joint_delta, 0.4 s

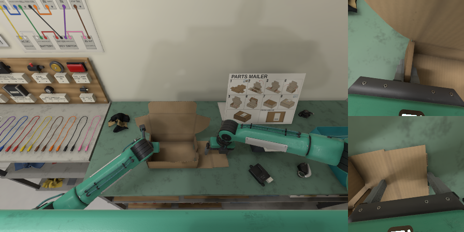R joints 54 47 -89 105 60 -71 62, 482 -226 14, 0 3 -100, -1 -100 -3, 101. L joints 13 26 -47 111 2 -79 52, 515 122 31, 55 0 -84, 0 -100 0, 9. Torso joints 712. Base. Head 0 50. Camera 127 -3 739, 64 0 -77, 0 -100 0

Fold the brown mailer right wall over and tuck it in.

R507504510516514494501498 L491504495484480535508491 T499 B500500500
